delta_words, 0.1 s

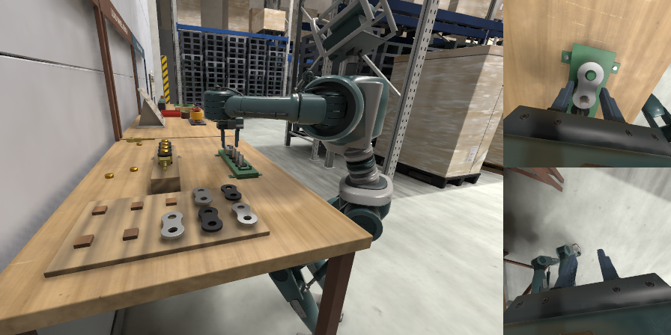R 311 142 1375, -1 100 0, 63 0 78, 38. L -87 247 993, 0 100 1, 95 -1 32, 48. Base. Camera 307, 1 33 94, 100 -4 0

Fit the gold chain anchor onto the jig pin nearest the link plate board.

R right 0 L up 30 near 6 tipaway 0 B500500500
